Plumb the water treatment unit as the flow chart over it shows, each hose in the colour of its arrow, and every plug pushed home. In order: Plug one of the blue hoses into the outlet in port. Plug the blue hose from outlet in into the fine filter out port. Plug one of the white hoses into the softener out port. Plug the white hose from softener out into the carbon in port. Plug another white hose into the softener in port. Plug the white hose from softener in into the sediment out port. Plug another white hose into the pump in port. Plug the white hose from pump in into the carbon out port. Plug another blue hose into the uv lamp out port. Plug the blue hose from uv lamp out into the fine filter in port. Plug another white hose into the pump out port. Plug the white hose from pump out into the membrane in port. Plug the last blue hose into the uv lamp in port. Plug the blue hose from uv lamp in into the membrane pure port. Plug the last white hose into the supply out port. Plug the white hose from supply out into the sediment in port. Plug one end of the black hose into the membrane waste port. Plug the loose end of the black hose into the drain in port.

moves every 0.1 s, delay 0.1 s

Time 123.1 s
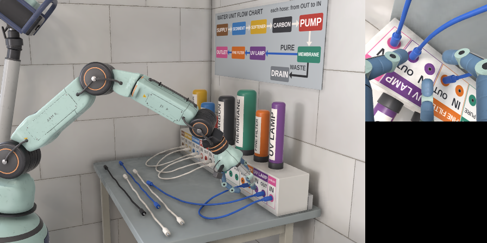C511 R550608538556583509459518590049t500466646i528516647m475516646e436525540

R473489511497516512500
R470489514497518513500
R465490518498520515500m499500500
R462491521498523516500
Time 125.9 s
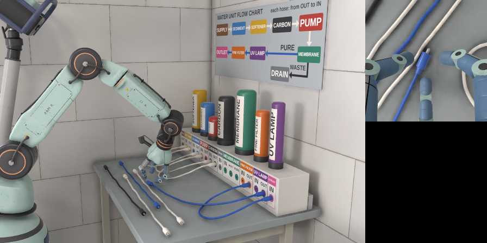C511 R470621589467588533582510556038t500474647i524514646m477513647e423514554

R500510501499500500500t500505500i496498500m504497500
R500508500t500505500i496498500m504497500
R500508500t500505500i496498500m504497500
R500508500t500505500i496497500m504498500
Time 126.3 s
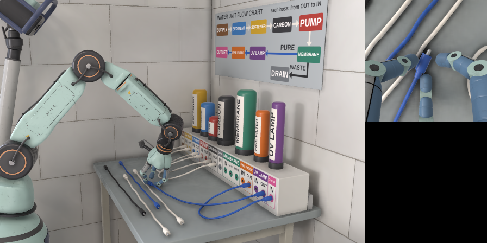C511 R470625590467589532582510556026t500480647i519511646m483510646e424516555

R499506500t500505500i496497500m502499501
Rt500501500i496497500m496502502
R499504501i496498500
Ri496498500
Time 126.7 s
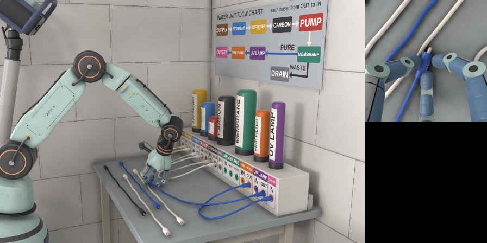C511 R470626589467589532582510556016t500483647i515508647m489508644e425516555

Ri496498500
Ri496498500
Ri495497500
Rt500502499i499499499m495502502
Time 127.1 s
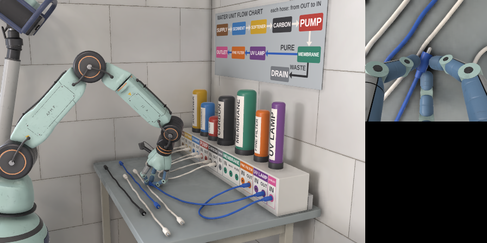C511 R470626589467589532582510556014t500482647i511507647m489508644e425516555

Rt500509496i491494494m504497498
Rt500517492i482489487m513492493
R500502501t500521489i477486483m519488488
R500496501
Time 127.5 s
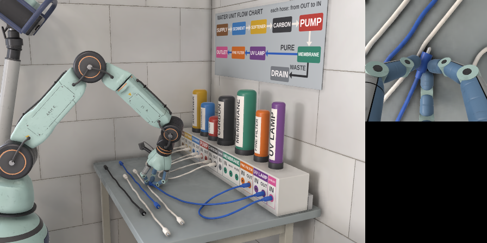C511 R470627589467589532582511556009t500484646i505507644m491507643e425516555

R501491501i484486486m516489489
R504491503t500517491i488487489m513490491
R507494505t500514493i491489492m510492494
R508501505
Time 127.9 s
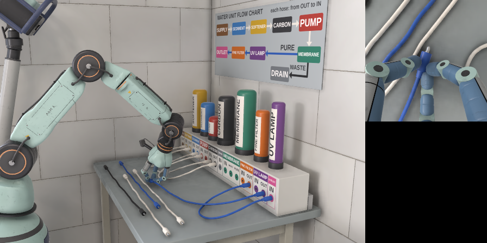C511 R471624590467589532582510556008t500484646i503507644m491507643e424516555

R506506504
R503505502
R501502501
hold
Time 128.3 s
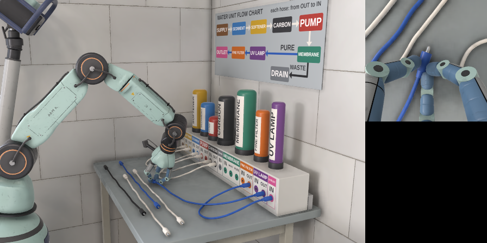C511 R473625592467589532582511556008t500484646i503507644m491507644e426518556

hold
R500502500t500511495i493492494m508494495
R500504500t500504498i498497498m503498498
R500504499502500500500t500499500i501501500m499500500
R501502498505500500500t500497500i503502500m497501500
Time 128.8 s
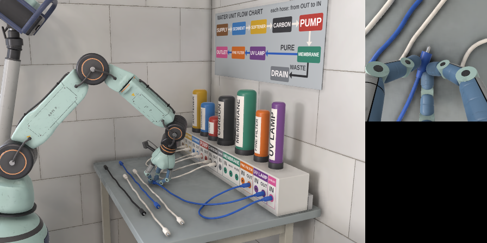C511 R473626592467589533582510556009t500483647i503507644m490508644e427518556

R502500497507501500500t500496500i503502500m497501500
R502500497507501500500
R501500498505500500500t500499500
Rt500501500m498501501
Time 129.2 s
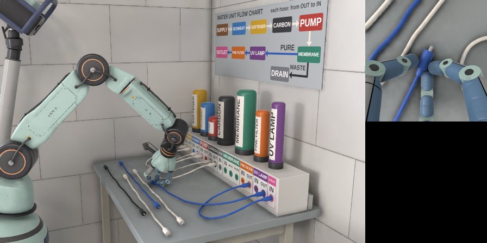C511 R474626591467585541583505556015t500479647i506509644m488509643e428519554

hold
hold
R500503502500501500500t500505500i503496503m497500503
R499505503500502500500
R498507502t500505500i501496502m497500504
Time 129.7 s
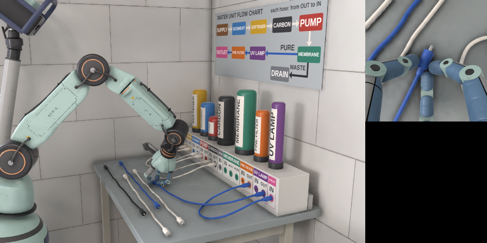C511 R474626591467585542583505556013t500481647i507509644m489508643e428519554

R498508502t500507497i494494496m500498501
R499508502t500521488i476485481m515489490
R499509502t500533477i465477463m527481473
Rt500536474i464476459m530480468
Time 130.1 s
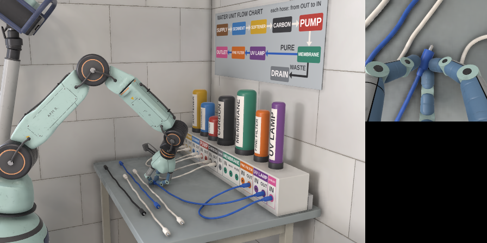C511 R474627591468585542583505555008t500484647i507508646m493507642e429519554

Ri466475460m530479468
hold
Ri467475461
hold
R500500501500501500500
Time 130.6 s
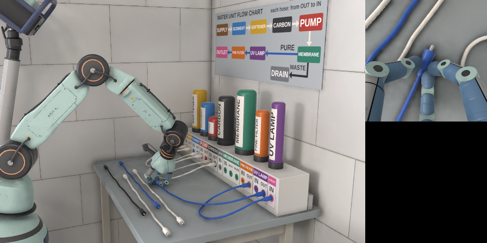C511 R474627591468585542583505555006t500485645i504508644m494506642e429519554

R502486500500503500500
R506471497500509501500t500533477i468476464m529480471
R512463491499518501500t500528482i473478472m524483478
R520466486498526501500t500526484i476480476m521485482
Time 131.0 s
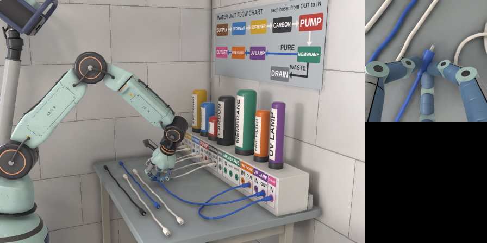C511 R475621591470585544587505549006t500485645i503508644m493506642e425516553

R527472482498529502500t500527483i474479474m523484480
R531479479499530502500t500530480i471477469m527482475
R534487478499529502500t500533476i469476463m529480470
R535492477499529502500t500535475i467475461m531480468
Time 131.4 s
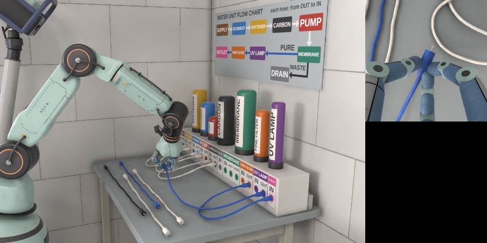C511 R486609584487585551599509510006t500485645i503508644m493506642e420511548

R536495477499529502500
R536498477499529502500
R537500477499529502500t500534475
R537501478499529501500
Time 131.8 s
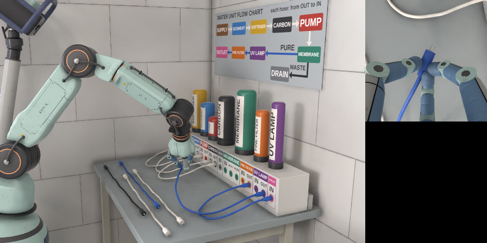C511 R503606574506586551594512467006t500486645i503508644m493507642e422512545

R538503479500530501500
R537505481500530502500
R539506483500530502500
R540509486500529501500
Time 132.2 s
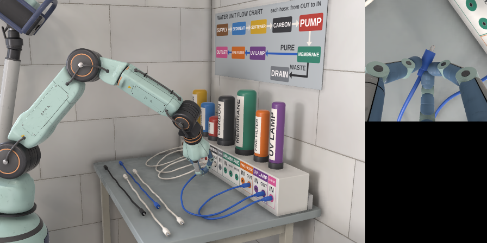C511 R520607565525586544570515430006t500486645i503508644m493507642e426515543

R539514491501529501500
R534516497501526501500
R527516502500519501500
R517512504500511500500
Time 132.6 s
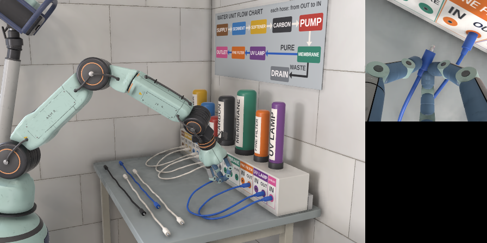C511 R537612561538587532535519408006t500486645i503508644m493507642e434522544

R507506503500505499500t500533477i469475464m529480471
Rt500528482i473478472m525483478
Rt500525485i476480476m522485482
hold
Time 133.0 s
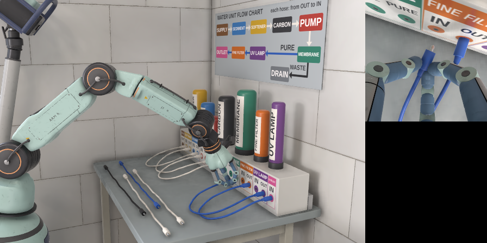C511 R541615561541587528525519405006t500485645i503508644m493507642e436525545

R502501501499498500500
R505502502496494500500
R508503503495492500500
R509502503496493500500
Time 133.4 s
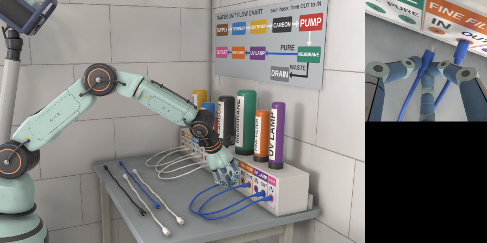C511 R542616562540587527529516406006t500485646i503508644m493507642e437526545

R509501503497495500500
R508500503
R506500503
R505500503
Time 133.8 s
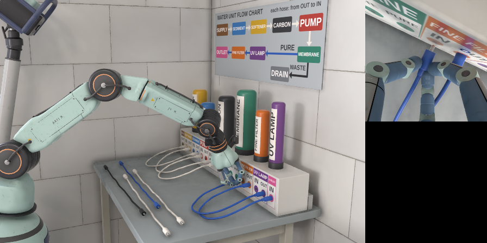C511 R546616563538589526536512407006t500485646i503508644m493507642e440530546

R505500502
R506500502t500529481i473478471m525483477
R507500503t500532478i470476466m528481473
R508500503t500535475i468475461m531480468
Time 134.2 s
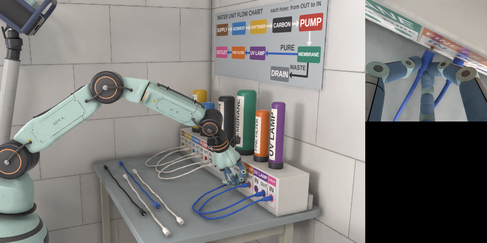C511 R547616564538589526536512408006t500485646i503508644m493506642e442532546

R509500503
R510500504
R511500504
R513500504
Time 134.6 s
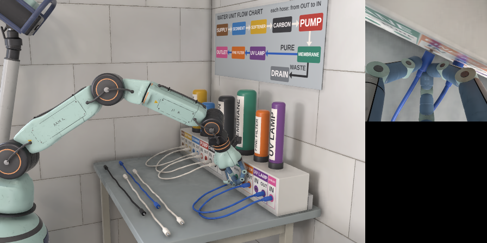C511 R548616565537589526536512408006t500485645i501508643m491506642e443534546

R513500504t500534475i470475462
hold
Rm534480467
hold
